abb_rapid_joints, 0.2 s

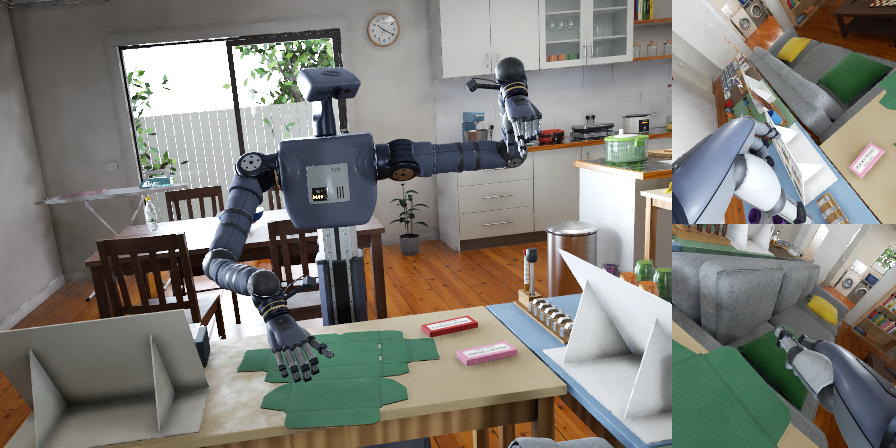R joints 44 17 -46 72 38 -50 17, 668 -47 96, 7 20 -98, 92 37 14, 0, tips 65 96 80, 24 81 105, 5 84 111, -13 78 106, -32 68 91. L joints -49 84 98 109 94 -102 13, 364 490 501, 0 0 -100, -100 0 0, 72, tips 15 12 123, 15 -105 124, 6 -44 75, -9 -40 66, -22 -39 60. Torso joints 751. Base. Camera 1758 112 659, -98 -6 -21, -4 99 -9
T_ROB_R: MoveAbsJ [44.1,16.7,-46.3,72.4,37.6,-50.3,16.6], vmax, fine, tool0;
T_ROB_R: g_MoveTo 0.0;
T_ROB_R: Set_thumb [64.7,95.8,79.6];
T_ROB_R: Set_index [23.6,80.8,104.8];
T_ROB_R: Set_middle [4.7,83.8,110.8];
T_ROB_R: Set_ring [-13.3,78.2,106.1];
T_ROB_R: Set_little [-31.5,68.4,90.9];
T_ROB_L: MoveAbsJ [-48.6,84.4,97.8,108.6,93.6,-101.7,13.3], vmax, fine, tool0;
T_ROB_L: g_MoveTo 72.0;
T_ROB_L: Set_thumb [15.1,12.3,123.0];
T_ROB_L: Set_index [15.0,-105.4,123.7];
T_ROB_L: Set_middle [6.3,-43.9,74.5];
T_ROB_L: Set_ring [-9.5,-40.2,66.1];
T_ROB_L: Set_little [-21.5,-39.0,60.0];
Set_torso [750.7];
Set_base [0.0,0.0,0.0];

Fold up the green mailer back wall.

T_ROB_R: MoveAbsJ [43.4,16.8,-45.7,72.3,37.6,-50.3,19.3], vmax, fine, tool0;
T_ROB_R: Set_thumb [64.8,96.1,79.0];
T_ROB_R: Set_index [23.6,80.7,104.7];
T_ROB_R: Set_middle [4.7,83.7,110.7];
T_ROB_R: Set_ring [-13.3,78.1,106.1];
T_ROB_R: Set_little [-31.8,68.2,91.3];
T_ROB_L: MoveAbsJ [-48.6,84.3,97.8,108.6,93.6,-101.6,13.3], vmax, fine, tool0;
T_ROB_L: g_MoveTo 72.2;
T_ROB_L: Set_thumb [15.0,12.0,123.1];
T_ROB_L: Set_index [14.9,-105.7,124.2];
T_ROB_L: Set_middle [6.3,-43.9,74.4];
T_ROB_L: Set_little [-21.1,-38.8,59.8];
